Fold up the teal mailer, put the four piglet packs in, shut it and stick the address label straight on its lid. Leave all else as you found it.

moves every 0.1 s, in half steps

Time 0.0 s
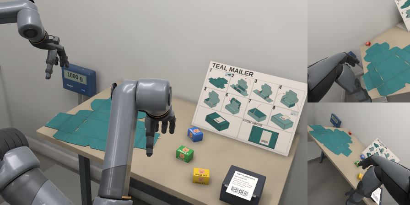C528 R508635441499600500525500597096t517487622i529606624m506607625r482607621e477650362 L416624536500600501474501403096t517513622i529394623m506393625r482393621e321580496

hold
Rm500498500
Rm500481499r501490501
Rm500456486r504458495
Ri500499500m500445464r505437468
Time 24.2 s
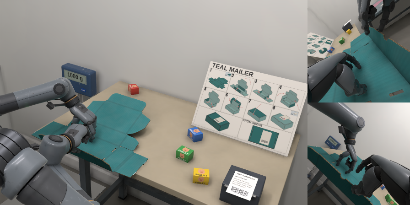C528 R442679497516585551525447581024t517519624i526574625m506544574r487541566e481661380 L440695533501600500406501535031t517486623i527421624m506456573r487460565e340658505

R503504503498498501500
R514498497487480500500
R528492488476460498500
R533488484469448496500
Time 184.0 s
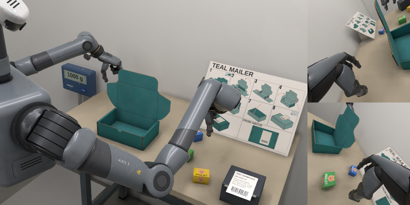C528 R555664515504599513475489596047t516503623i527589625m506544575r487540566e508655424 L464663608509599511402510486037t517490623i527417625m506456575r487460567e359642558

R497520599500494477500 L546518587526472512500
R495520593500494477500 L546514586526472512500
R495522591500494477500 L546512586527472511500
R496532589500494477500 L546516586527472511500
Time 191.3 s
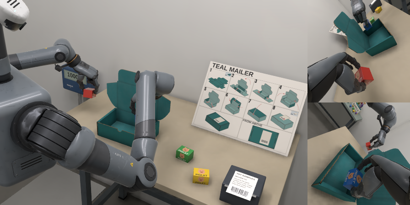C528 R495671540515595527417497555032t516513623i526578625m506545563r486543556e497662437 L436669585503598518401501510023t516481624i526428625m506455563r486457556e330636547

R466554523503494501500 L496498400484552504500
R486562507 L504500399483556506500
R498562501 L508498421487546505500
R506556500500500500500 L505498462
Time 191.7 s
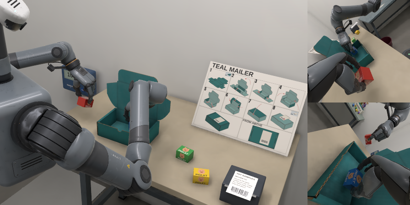C528 R490683543513595528415496553032t516513623i526578625m506545563r486543556e493666437 L436669565504600507411500545023t516481624i526428625m506455563r486457556e331637548

R511544502 L501498491496506501500t503490498i499509498
R517528507
R518514504 L500500500
hold
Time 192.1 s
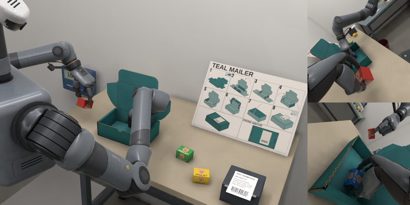C528 R493690544513595528415496553032t516513623i526579625m506545563r486543556e493666436 L436669564504600506412501548023t517480623i526428625m506455563r486457556e332637548

Rt501510499i499490498
Ri499489498 Li499511498
Rt502510499
hold
hold
L502500499
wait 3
Rt501505500i500494500
Rt499500500i500499500
Rt500499500i500501500
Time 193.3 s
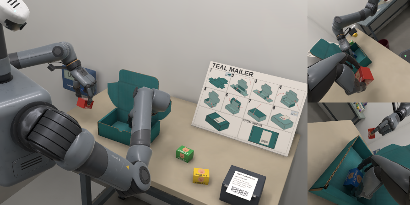C528 R494690544513595528415496553033t516513623i527580625m506545563r486543556e493666436 L437669564504600506412501548023t517481623i526428625m506455563r486457556e332637548

Rt500498500i500501500
Rt500498500i500502500
Rt500497500i500502500
Rt500497500i500503500
Rt501498500m500499503r500499503
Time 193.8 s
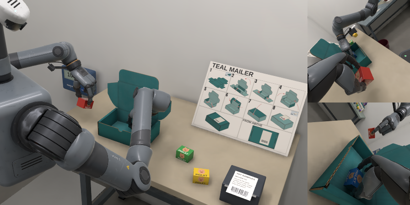C528 R494690544513595528415496553039t516509623i527583625m506545563r486543556e493666436 L437669564504600506412501548023t517481623i526428625m506455563r486457556e332637548

Rm500500506r500499505
Rm500501507r500499505
R498486501m500500506r500499505
R494460500m500500505r500499505
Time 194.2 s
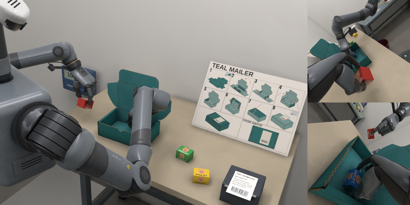C528 R494688544514595528415496553039t517508623i527584625m506544571r487542563e493666436 L437669564504600506412501548023t517481623i526428625m506455563r486457556e332637548

R491432499m500499504r500499504
R492416496r500499503
R508420487496502501500t500495500i500506500 L523500492507498495500
R535438468493504505500 L563502480516492490500
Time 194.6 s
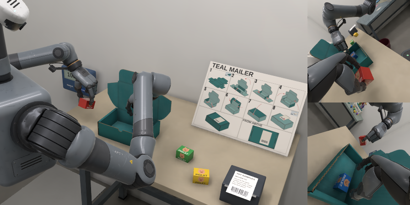C528 R494672542513596526416497554043t517506623i527587625m506544574r487540566e497662439 L440669563506599509411501546023t517481623i526428625m506455563r486457556e332637549

R562460454491506505500 L590502467523488487500t501489499i499510498
R577482447488506509500e521488482 L599500462527488486500
R582494445488508509500 L599500462526488484500
R580498446488508507500 L600502464526488482500
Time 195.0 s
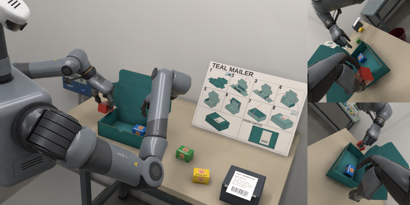C528 R511668530509598518419497559047t517504623i527589625m506544574r487540567e502659435 L462669556514595528408502538022t516480624i526428625m506455563r486457556e344642553

R578498446488506507500 L592510465526490484500t501492498i499508498
R578496446488506507500 L580526469522490486500t501493499i499507499
R580498446488508507500 L558542477516494490500t502494499i500506499m500500501
R580500446488508507500 L529556487509498495500t502492499i499508498r500500501
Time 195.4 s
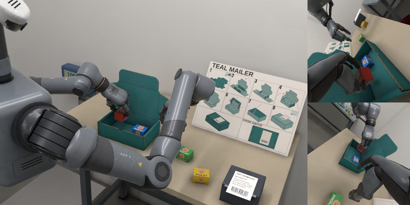C528 R528668518504600508422498563047t517504623i527589625m506544574r487540567e507654430 L477676551519589541406505534023t516481623i526428625m506455564r486457556e359653552

R573514450488508507500 L509562497t502491499i499509498
R565532455488508507500 L500564500501498497500
R546534469489506504500 L502554506t501490498i499510498m500500499r500500499
R522518484 L507538512
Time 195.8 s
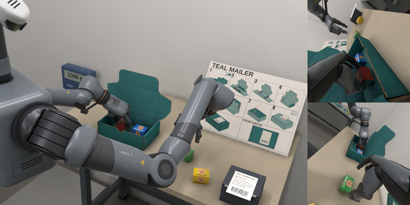C528 R539673510500600501425500566047t517504623i527589625m506544574r487540567e510650428 L478687551520588543406506533023t516481623i526428625m506455564r486457557e358658548

R505504496 L505520513t502489498
R498500501500500500500 L501506508
R498498501
hold
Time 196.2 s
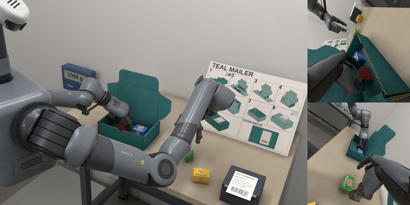C528 R540674509500600500425500566047t517504623i527589625m506544574r487540567e510650428 L479690553520588543406506533022t516480623i526428625m506455563r486457556e358659548

hold
hold
R498528505 Lt501492499i499508498
R496554508500498500500t500501500i500499500 Lt501497500i500503500
R496562508t501505500i500495500r500500499 Lt500501500i500499500
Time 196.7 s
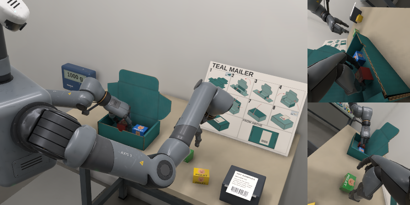C528 R540678510500600500425500566047t517504623i527589625m506544574r487540567e509652428 L478690553520588543406506533023t516481623i526428625m506455563r486457556e358659548

R498554507500498500500t500502500i500498500r500500501 Lt500501500i500499500
R499550503i500499500r500500501 Lt500502500i500498500
R500544500 Lt500502500i500498500
R500526500 Lt500503500i500497500
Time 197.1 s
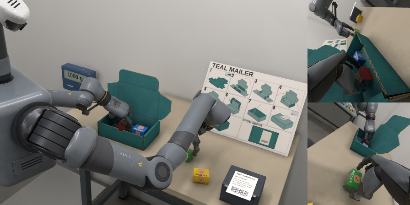C528 R539691511500600500424500566043t517506623i527587625m506544574r487540567e507654429 L479690553520588543406506533027t516483623i526426625m506455563r486457556e358659548

Li500497500m500501502r500501502
Lm500501505r500501505
Rt500502500i500497500 Lt501500500m500500506r500503506
Rt500504500i499495500 Lm500500506r500502506
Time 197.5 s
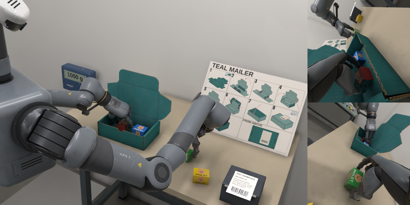C528 R539692511500600500424500565043t517506623i527586625m506544574r487540567e507655429 L479690553520588543406506533030t516485623i526423625m506456568r487459561e358659548

Ri499495500 Lm500500506r500501505
Rt500504500i499495500 Lm500501505r500500504
Rt500503500i499495500
Rt500503500 Lm500500502
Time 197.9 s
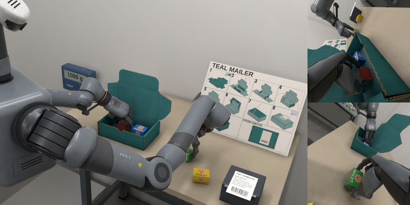C528 R539692511500600500424500565036t517510623i527580625m506544574r487540567e507655429 L479690553520588543406506533029t517485623i526423625m506456574r487460566e358659548

Rt500499500i500499500
Rt500503500i500496500r500500499
Rt500507500i499493499m500500497r500500497
Rt501511500i499490499
Rm500500497r500500497
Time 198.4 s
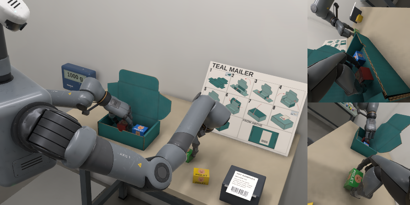C528 R539692511500600500424500565033t516512624i526578625m506544572r487540565e507655429 L479690553520588543406506533029t517485623i526423625m506456575r487460566e358659548

Rt501511499i499489498m500500497r500500497
R500494500m500500497r500500497 L500496500
R498466501m500500497r500500497 L499478498
R498434501t502511499i499490499m500500497r500500497 L499456496
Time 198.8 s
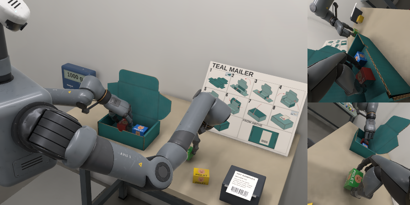C528 R539689511500600500424500566032t516512623i526577625m506544569r487540561e508654429 L479688553520588543406506533029t517485623i526423625m506456575r487460566e359658549

R498420501 L498440494
R499424498m500500497r500501497 L497432492
R500454500 L498428494
R500484500t502509500i499490499m500501498 L499428496
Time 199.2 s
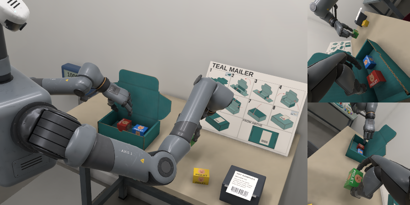C528 R539674511500600500424500565032t516512623i526577625m506544565r487541558e510650429 L478672551520588543406506533029t517485623i526423625m506456575r487460566e360654552

Rt502508500i499491499m500501498r500501499 L499454498
Ri499492499
Rt502508500i499493499r500501499
Rt502507500
Rm500500501
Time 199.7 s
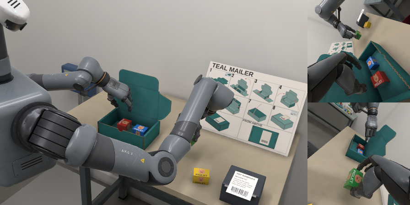C528 R539674511500600500424500565033t517511624i526577625m506545563r486543556e510650430 L478668551520588542406506533029t517485623i526423625m506456575r487460566e361651554

Rt501510499i499491499
R482490509t501512499i499490498 L481490507492500503500
R449472525500496500500t501513499i499489498e497500499 L445472520482498509500
R421468535500494500500t501511499m500500499e500498500 L421460528474496511500
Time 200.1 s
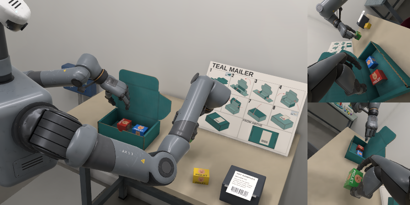C528 R537673512500600500424500565033t516512624i526577625m506545564r486543556e510650430 L475667552518590539405505532029t517485623i526423625m506456575r487460566e357648555

R410476539500494500500t502510499i499490499 L412456532471496513500e437456502
R409490541500494500500i499491499 L413456531469498513500e441460496
R411500541501492502500t502509499 L415456530469498515500e447464494
R412506540501492502500i499491499 L415458530469496515500
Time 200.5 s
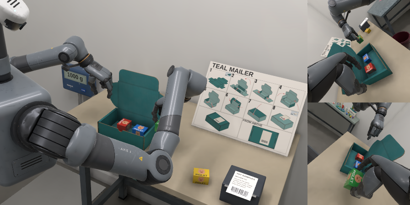C528 R515668522500600500420501561033t517512624i526577625m506545563r486543556e507652433 L454656559508598517404503529029t517485623i526423625m506456575r487460566e344639554

R411508541501492502500t501508500i499492499 L415456530469496515500
R411508541500492500500 L434464524476498511500
R410512539500492500500m500500501r500500501 L468484512
R423524534500494500500
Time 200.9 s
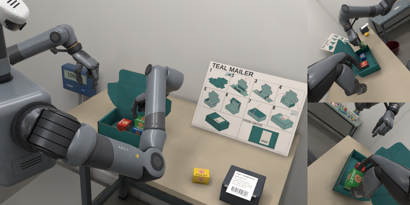C528 R495670531500600499417501556033t516512624i526577625m506545563r486543556e502655439 L440650563501600501404501527029t517485623i526423625m506456575r487460566e337636552

R449542523500496500500t501509499i499491499 L502500499499498503500
R471554513501496502500
R489560504t502510499i499490498m500500499r500500499
R498558501
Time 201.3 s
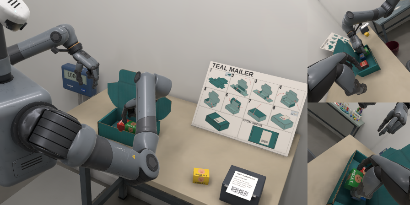C528 R487679534500600499415500553033t516512624i526577625m506545564r486543557e498659440 L440650563500600500404500526029t517485623i526423625m506456575r487460566e337636552

R504552501502500499500t502509500i499491499
R513544502
R518528504t501511499i499490499
R518514502
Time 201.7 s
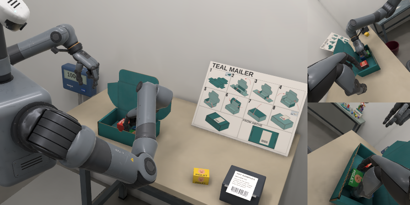C528 R489690535500600500415500553033t517512624i526577625m506545563r486543556e497661439 L440650563500600500404500526029t517485623i526423625m506456575r487460566e338636552

R509504501t501509499
Ri499490498
Rt501508500
Ri499491499
Rt501510499i499489499
R500500500t502511499
Ri499488498
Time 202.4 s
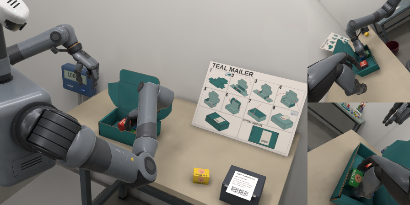C528 R490691535500600500415500553032t517513624i526577625m506545563r486543556e497661440 L440650563500600500404500526029t517485623i526423625m506456575r487460566e337636552

hold
hold
R500500500
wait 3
Ri499490499
Rt501505500i500495500
Rt500499500i500500499
Ri500501500
Rt500498500i500501500
Rt500498500i500502500
Rt500497500i500503500
Rt500497500i500503500
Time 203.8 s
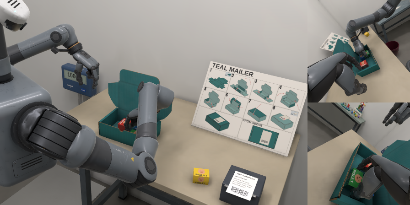C528 R490691535500600500415500553038t516509624i527581625m506545563r486543556e497661440 L440650563500600500404500526029t517485623i526423625m506456575r487460566e338636552

Rt500499500i500503500m500499504r500499504
Rm500500506r500499505
Rm500500506r500499505
R497482499m500500506r500499505
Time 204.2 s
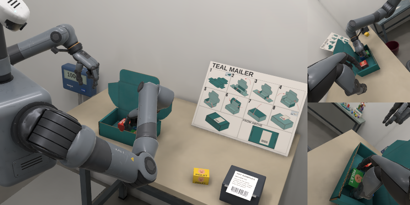C528 R490691535500600500415500553040t516508624i527583625m506545569r487541561e497661440 L440650563500600500404500526029t517485623i526423625m506456575r487460566e337636552

R495456498m500500505r500499505
R494430496500502500500m500499504r500499504
R494412496t501499500m500500503
R514420480500512500500t501500500i500498500r500500501
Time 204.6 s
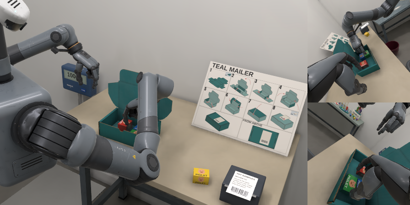C528 R489677535500600500416500554040t516508624i527583625m506544574r487540566e500657441 L440650563500600500404500526029t517485623i526423625m506456575r487460566e337636552

R541444455501526502500t501505500i500494500m500500499r500500499
R563470439503534501500t500501500i500499500m500499500r500500501
R573488431503538501500t500502500i500499500m500499500r500500501
R575496431503540501500t499499500i500503500m500500501r500500501
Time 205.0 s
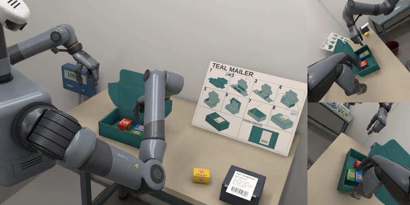C528 R501669523500600502431498572036t517510624i527581625m506543575r487540567e503659428 L440650563500600500404500526029t517485623i526423625m506456575r487460566e337636552

R576498432503540501500
R574498433503540501500
R576500432503540501500e492514437
R576498432503540501500e489512445
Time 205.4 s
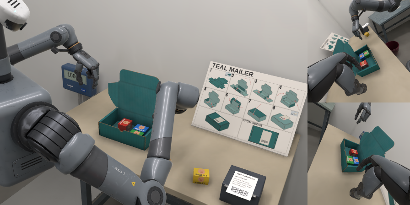C528 R516668510500600504454496588037t517509624i527583625m506544575r487540567e503663412 L440650563500600500404500526029t517485623i526423625m506456575r487460566e338636552

R576498432501538502500
R576498432501538502500
R576498434502540499500
R576500432502542499500
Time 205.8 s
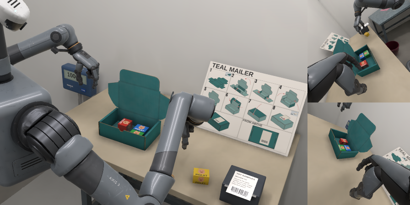C528 R533668495499600506482494598038t516509624i527583625m506544575r487540567e500664401 L440650563500600500404500526029t517485623i526423625m506456575r487460566e337636552

R576502432503542501500
R569514439503542501500
R563534445502546499500
R541534462502534499500
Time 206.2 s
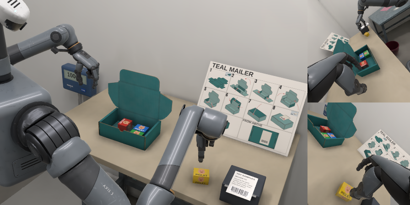C528 R551672480501600508519492598038t516509624i527583625m506544575r487540567e496666392 L440650563500600500404500526029t517485623i526423625m506456575r487460566e337636552

R515518484502514499500
hold
hold
hold
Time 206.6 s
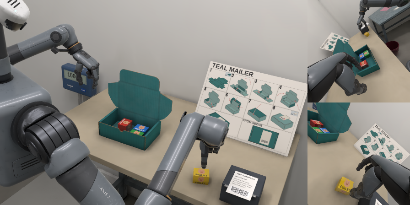C528 R553674478501600509526491596038t516509624i527583625m506544575r487540567e494667391 L440650563500600500404500526029t517485623i526423625m506456575r487460566e337636552

hold
R498526501500498500500e489512504
R496552501500496500500t501502500i500498500
R496560501500496500500t501503500i500497500m500500499
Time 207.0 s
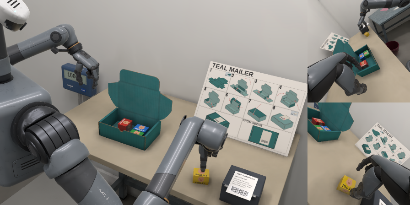C528 R552678478501600509525491597038t516509624i527583625m506544575r487540567e492669391 L440650563500600500404500526029t517485623i526423625m506456575r487460566e337636552

R498554501t500507500i499493500m500500497r500500498
R497550499t500499500i500499500m500501500r500500499
R498542501t499500500m500500501r500500501
R500524500t500499500i500503500r500500501
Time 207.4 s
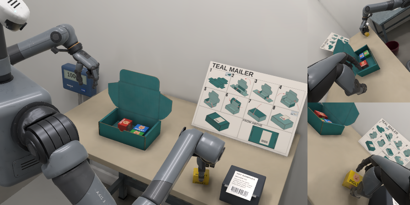C528 R552690478501600509523491597032t517512624i526578625m506544574r487540566e488671390 L440650563500600500404500526029t517485623i526423625m506456575r487460566e337636552

R500508500
hold
Rt500503500i500497500
Rt500505500i499495500
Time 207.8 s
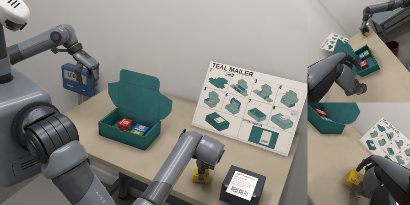C528 R552692478501600509523491597031t517514624i526579625m506544575r487540567e488672390 L440650563500600500404500526029t517485623i526423625m506456575r487460566e337636552

Rt500505500
Rt500504500i500495500
Rt500504500i500495500
Rt500504500
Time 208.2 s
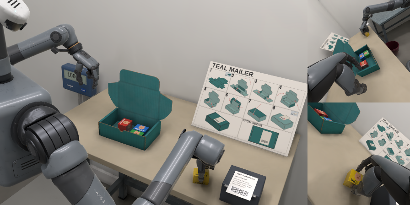C528 R552692478501600509523491597024t517518624i526574625m506544575r487540567e488672390 L440650563500600500404500526029t517485623i526423625m506456575r487460566e337636552

Rt500501500i500499500
Rt501505499i500495499m500500499r500500499
Rt501509498i499491498m500500497r500500497
Rt501510498i499490498
Rt501511498i499489498m500500497r500500497
Rm500500497r500500497
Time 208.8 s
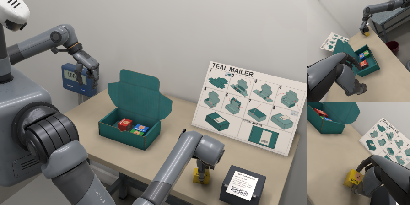C528 R552692478501600509523491597022t516520623i526572625m506544572r487540564e488672390 L440650563500600500404500526029t517485623i526423625m506456575r487460566e337636552

R500494500m500500497r500500497
R500466500m500500497r500500497
R500434500
R500422500m500500497r500501497
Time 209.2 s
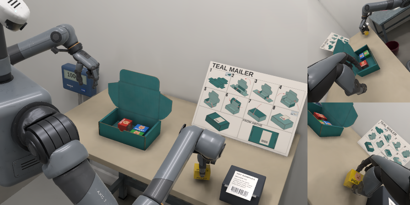C528 R552687478501600509523491597022t516520623i526572625m506544568r487540560e490670390 L440650563500600500404500526029t517485623i526423625m506456575r487460566e337636552

R498424501
R500454500m500500497r500501498
R500484500
Rm500501498r500501499
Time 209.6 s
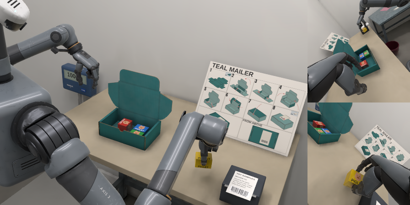C528 R552674478501600509523491597022t516520623i526572625m506544565r487541558e494667391 L440650563500600500404500526029t517485623i526423625m506456575r487460566e337636552

hold
hold
hold
R468482524500482500500
R437466550498464501500
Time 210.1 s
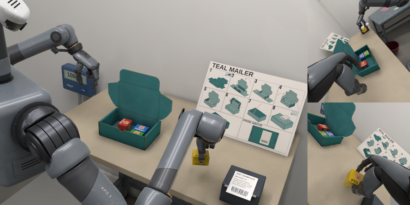C528 R547671482501600509514491599022t516520623i526572625m506545564r487542557e495667392 L440650563500600500404500526029t517485623i526423625m506456575r487460566e338636552

R423468564498458501500
R419482565500460500500e515498541
R419494563501464502500e507504542
R419500563501464502500t503510499r500501499e507502542
